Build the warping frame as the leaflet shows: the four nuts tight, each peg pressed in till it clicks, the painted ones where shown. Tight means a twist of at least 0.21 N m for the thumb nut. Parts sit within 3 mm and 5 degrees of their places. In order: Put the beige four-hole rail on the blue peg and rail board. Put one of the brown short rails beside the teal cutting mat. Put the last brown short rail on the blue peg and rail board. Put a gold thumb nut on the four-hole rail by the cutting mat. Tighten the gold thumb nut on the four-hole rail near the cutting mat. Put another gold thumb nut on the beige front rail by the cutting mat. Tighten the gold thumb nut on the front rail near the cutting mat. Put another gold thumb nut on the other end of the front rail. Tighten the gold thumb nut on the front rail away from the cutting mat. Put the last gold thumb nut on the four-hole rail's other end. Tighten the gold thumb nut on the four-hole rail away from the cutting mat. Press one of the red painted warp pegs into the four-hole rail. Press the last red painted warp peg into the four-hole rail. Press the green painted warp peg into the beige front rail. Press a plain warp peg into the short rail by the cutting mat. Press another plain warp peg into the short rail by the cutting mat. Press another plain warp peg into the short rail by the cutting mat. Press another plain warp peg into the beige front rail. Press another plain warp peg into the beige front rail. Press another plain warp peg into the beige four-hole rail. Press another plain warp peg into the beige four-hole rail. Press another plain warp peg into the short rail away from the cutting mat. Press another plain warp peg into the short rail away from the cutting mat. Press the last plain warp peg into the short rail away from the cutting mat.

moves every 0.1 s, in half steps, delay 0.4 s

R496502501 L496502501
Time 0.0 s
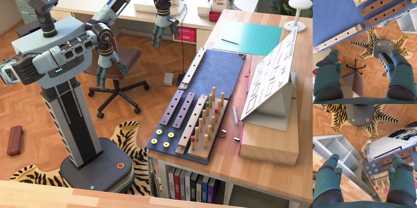C543 R430708517500600500573500568112t519434631i519566631m481566631r481434631e362668484 L490704583500600500426500432112t519566631i519434631m481434631r481566631e448665646

hold
L497506508499496501500
L498510515497492503500
L497520524494486505500
L497530530491482508500
L494540529487480512500e503552530
L489552521487480515500e510570529
L484560506486482518500e517582522
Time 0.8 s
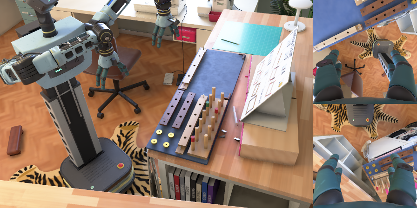C543 R430708517500600500573500568112t519434631i519566631m481566631r481434631e362668484 L490705584499600499428498430112t519566631i519434631m481434631r481566631e448666647

L477566486488486519500e527588508
L468566462488490519500e534594496
L459562437491498517500e548592475
L451552417495506513500e557586453
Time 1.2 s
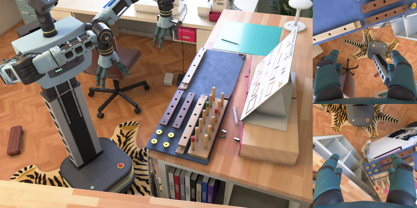C543 R430708517500600500573500568112t519434631i519566631m481566631r481434631e362668484 L489711588492599491437488424112t519566631i519434631m481434631r481566631e448674652

L445538401500512508500e564574434
R496502498e501492507 L443524395504516502500e563552421
Re503494506 L441510397507518493500e559528414
Re503498506 L442496404511520485500e552502409
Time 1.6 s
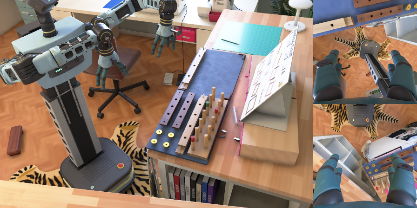C543 R430708517500600500573500568112t519434631i519566631m481566631r481434631e362668484 L485722582483597483443476421112t519566631i519434631m481434631r481566631e452688653

L444486415514518479500e545484410
L452482430514516477500e535470420
L461482446512512475500e526462430
L469484460511510476500e518462443
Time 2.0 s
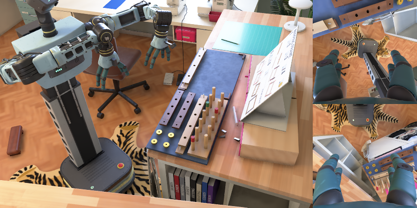C543 R431708517500600500573500568112t519434631i519566631m481566631r481434631e362667484 L476726566480597487437478426112t519566631i519434631m481434631r481566631e461698643

L479486474509506481500e512468457
L485490484506504486500e507474469
Le504484483
hold
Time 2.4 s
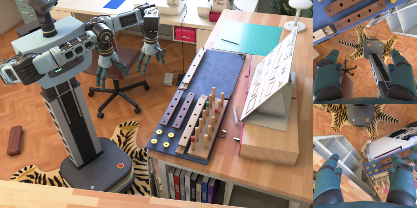C543 R430708517500600500573500568112t519434631i519566631m481566631r481434631e362668484 L470723555492600497428492431112t519566631i519434631m481434631r481566631e467695630

hold
hold
hold
hold
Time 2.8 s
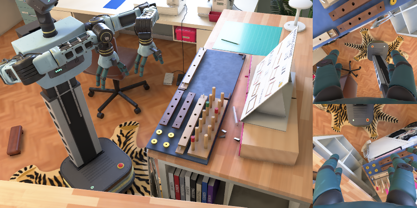C543 R430708517500600500573500568112t519434631i519566631m481566631r481434631e362668484 L468721552500600500427500432112t519566631i519434631m481434631r481566631e469691625

L496502498
L493502498
hold
hold
L496502501
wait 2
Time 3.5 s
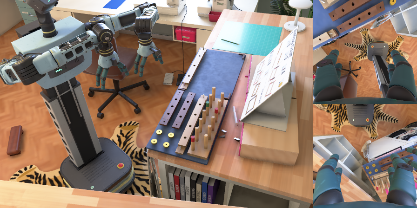C543 R430708517500600500573500568112t519434631i519566631m481566631r481434631e362668484 L468721552500600500426500432112t519566631i519434631m481434631r481566631e469691625

B501502500
B503508498
B507518496
B511528494
B515537493
B518544492
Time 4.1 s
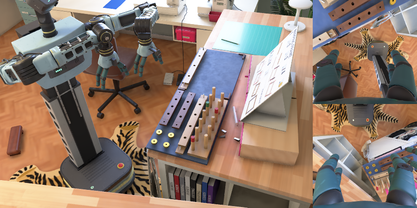C543 R431708517500600500573500568112t519434631i519566631m481566631r481434631e363668484 L468721552500600500426500432112t519566631i519434631m481434631r481566631e469691625

B521550490
B521553489
B521554489
B521552490
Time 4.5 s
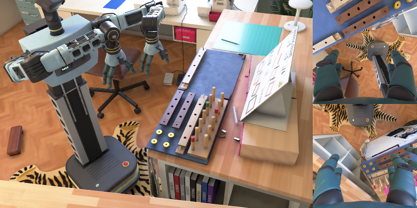C543 R440708520500600500574500567112t519434631i519566631m481566631r481434631e373668488 L477721554500600500425500433112t519566631i519434631m481434631r481566631e481691627

B520548491
B517542493
B514534493
B510525494
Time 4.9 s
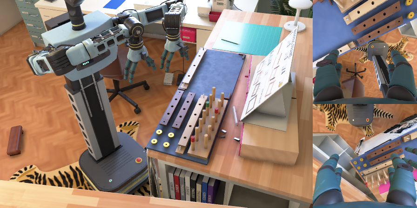C543 R460708525499600500576500565112t519434631i519566631m481566631r481434631e393668496 L499722558499600500424500436112t519566631i519434631m481434631r481566631e506691631

B506515497
hold
hold
hold
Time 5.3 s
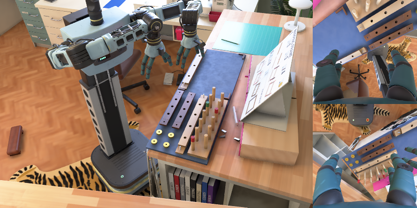C543 R480708530500600500578500563112t519434631i519566631m481566631r481434631e409668501 L520722562499600500422500438112t519566631i519434631m481434631r481566631e526691634

hold
hold
hold
hold
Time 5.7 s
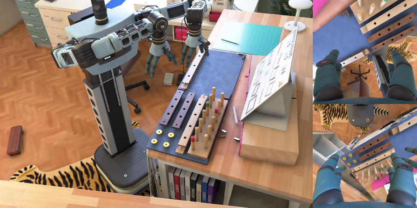C543 R484708531500600500578500562112t519434631i519566631m481566631r481434631e412668503 L523721563499600500421500438112t519566631i519434631m481434631r481566631e530691635

hold
hold
hold
hold
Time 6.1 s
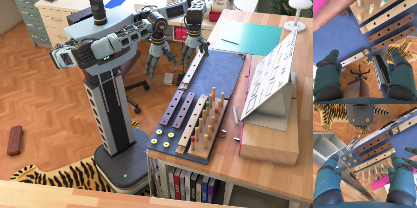C543 R484708531500600500578500562112t519434631i519566631m481566631r481434631e413668503 L523722563499600500421500438112t519566631i519434631m481434631r481566631e530691635

hold
hold
R477502486 L491500470500466500500t500498500i500502500m500502500r500498500
R455502468 L486500440500430500500t500489500i500511500m500511500r500489500
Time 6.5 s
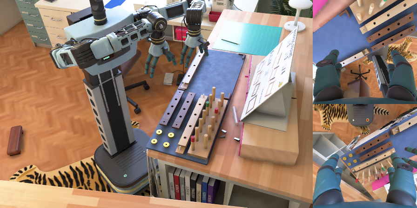C543 R483708531500600500578500562112t519434631i519566631m481566631r481434631e413668503 L523721563500600500421500438112t519566631i519434631m481434631r481566631e530691635

R430502447 L483502416500404500500t500491503i500513504m500513504r500487504
R411502432 L480502404500392500500t500497500i500503500m500503500r500497500
R399502425e403500445 L482502403499388499500t500491499i500509499m500509499r500491499
R392500420e395502447 L483502404500386497500t500493500i500511501m500511501r500489501
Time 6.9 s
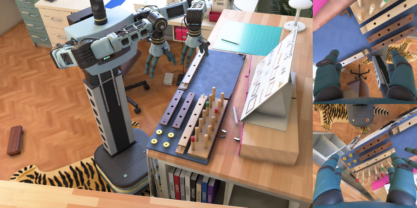C543 R483708531500600500578500562112t519434631i519566631m481566631r481434631e412668502 L523721562500600500424500435112t519566631i519434631m481434631r481566631e530691634

R388500418e390506454 L483504407500386497500t500500499i500500499m500500499r500500499
R388500418e389512461 L483506410499388499500t500493499i500507499m500507499r500493499
R388502416e388516469 L484512414499388499500t500491499i500506498m500506498r500494498
R388502416e389518476 L485518419499386499500t500490500i500508499m500508499r500492499
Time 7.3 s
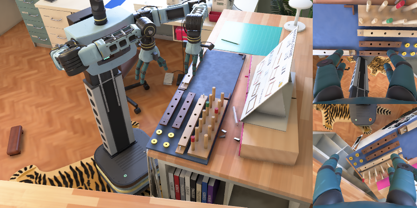C543 R471708521501600500578499562112t519434631i519566631m481566631r481434631e400669493 L521721547499600501470500405096t519556632i519444632m481444632r481556632e531689620

R388502416e389520485 L486526426499386499500t500489500i500510499m500510499r500490499
R386502417 L488532433499388499500t500488500i500511500m500511500r500489500
R388502416 L490540439499400499500t500489500i500512500m500512500r500488500
R388502416 L490550444499418499500t500497500i500505500m500505500r500495500
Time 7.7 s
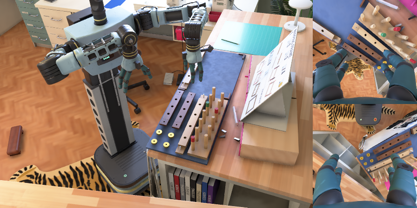C543 R456708509501600500578499562112t519434631i519566631m481566631r481434631e381671486 L519722535499600501524501403082t519549631i519451632m481451632r481549632e529687606

R389502417 L493570447499446499500t500486496i500522495m500522495r500478495
R391504418 L494588452t500495499i500506499m500506499r500494499e481520455
R400502426 L495600462t500483496i500524493m500524493r500476493
R411502435 L496598474t500504502i500494502m500494502r500506502
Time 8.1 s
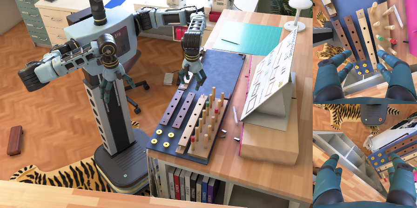C543 R436708494501600501578499562112t519434631i519566631m481566631r481434631e363676483 L517727521499600501581501441053t519533631i519464631m481464631r481536631e526687596

R431502452 L496582487
R451502467 L500562497
R471500480 L501536501
hold
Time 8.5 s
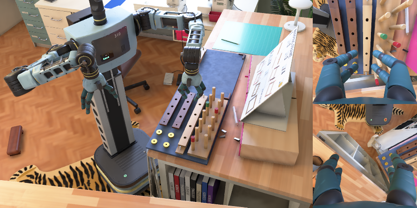C543 R421708482501600501578499562112t519434631i519566631m481566631r481434631e347682485 L516737513499600501592501461032t519525630i519477629m481477629r481523629e523691588

hold
L500504503
hold
hold
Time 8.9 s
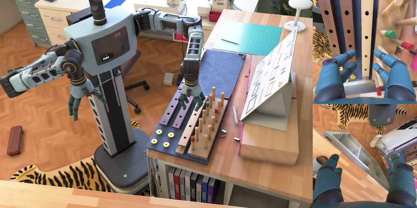C543 R410708473501600501578499562112t519434631i519566631m481566631r481434631e341685487 L515750511500600501592501462040t519528631i519472631m481472631r481528631e522695587

hold
hold
R500502506 L501502504
R500504506 L504502504
R500504506
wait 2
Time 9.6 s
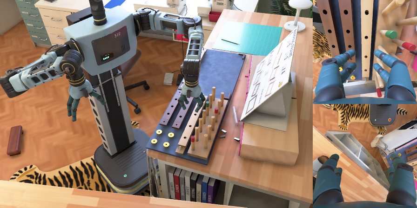C543 R409708472500600500578500562112t519434631i519566631m481566631r481434631e340685488 L515751511500600501592501462041t519529631i519471631m481471631r481529631e522696587

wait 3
L500512503
L500524503499500499500
L501536501
L501540501
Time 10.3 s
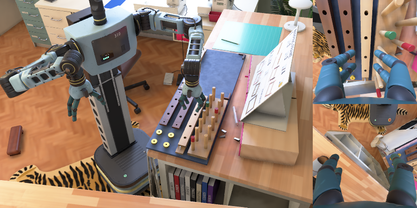C543 R409708473500600500578500562112t519434631i519566631m481566631r481434631e340685488 L516751511500600501592501462041t519529631i519471631m481471631r481529631e523696587

L501546501
L500552503
L500562503
L500568503
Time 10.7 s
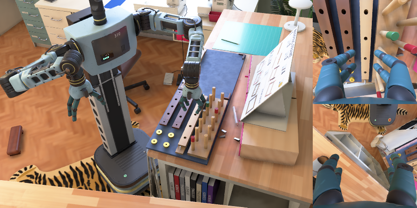C543 R409708473500600500578500562112t519434631i519566631m481566631r481434631e340685488 L516754511500600500592500462041t519529631i519471631m481471631r481529631e523697587

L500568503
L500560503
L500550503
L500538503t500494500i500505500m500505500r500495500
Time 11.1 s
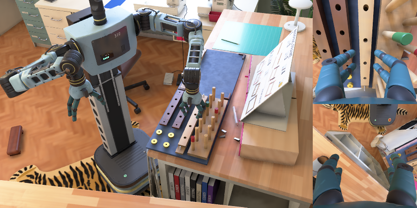C543 R409708473500600500578500562112t519434631i519566631m481566631r481434631e340685488 L516763511500600500592500462041t519529631i519471631m481471631r481529631e522700587

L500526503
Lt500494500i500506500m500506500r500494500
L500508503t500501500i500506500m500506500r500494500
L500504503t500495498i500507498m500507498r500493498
